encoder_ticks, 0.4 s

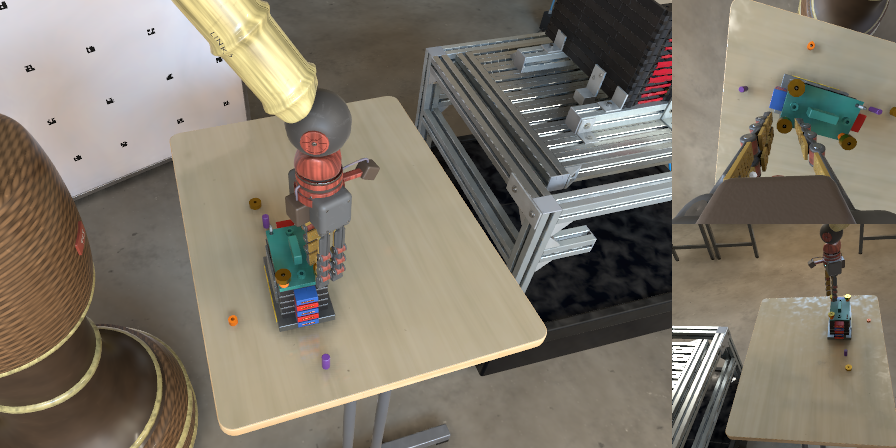R joints 17 27 36 82 0 35 141, 602 -174 841, 0 0 -100, -38 93 0, 36. Torso joints 238. Camera 512 -713 1538, 14 66 -74, 98 -20 1
2241,2353,2455,2981,2044,2447,3653,36,238

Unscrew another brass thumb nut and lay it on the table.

2240,2354,2456,2981,2045,2443,3654,36,238
